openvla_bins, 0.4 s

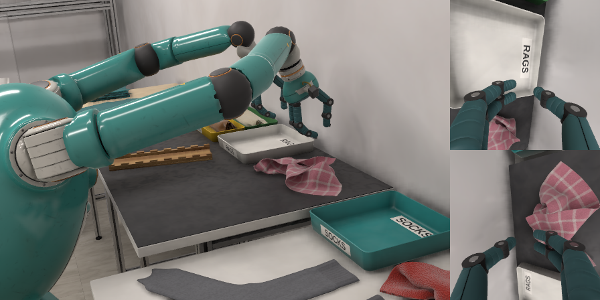R 228 -57 1364, 45 80 40, -82 54 -18, 27, tips 0 -23 145, 12 21 146, -12 22 147. L 145 -116 1570, 44 80 40, 82 -54 18, 27, tips 0 23 146, 12 -22 146, -12 -22 147. Base. Camera 498, -8 -95 -30

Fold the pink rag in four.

128 128 128 128 128 128 56 128 128 128 128 128 128 128 128 128 128 128 128 128 128 128 55 128 128 128 128 128 128 128 128 128 128 95 128
